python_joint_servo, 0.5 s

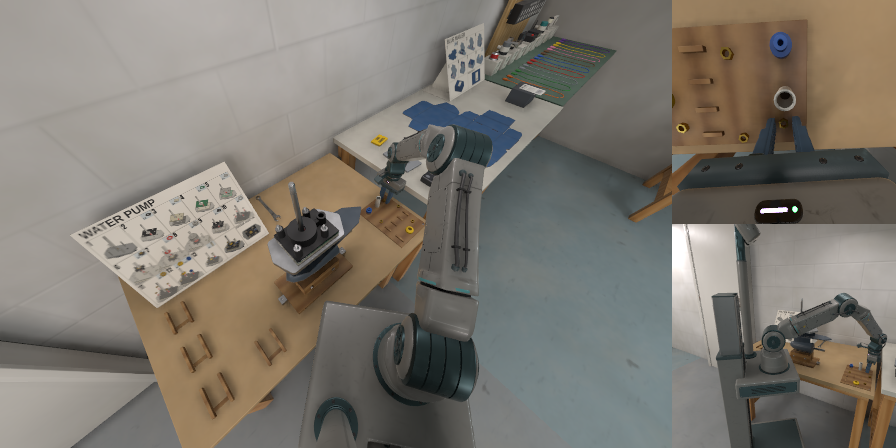R joints 6 60 16 75 -13 51 -132, 662 52 15, -9 6 -99, 60 80 0, 23. Torso joints 464. Base. Head 9 55. Camera -5 161 740, 57 9 -82, 15 -99 0
arm.servo_j([0.102, 1.048, 0.279, 1.312, -0.224, 0.898, -2.304])
arm.gripper.move(0.023)
torso.move(0.464)
base.move(0.000, 0.000, 0.000)
head.move(0.153, 0.958)

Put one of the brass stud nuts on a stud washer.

arm.servo_j([0.103, 1.050, 0.279, 1.311, -0.225, 0.897, -2.306])
arm.gripper.move(0.010)
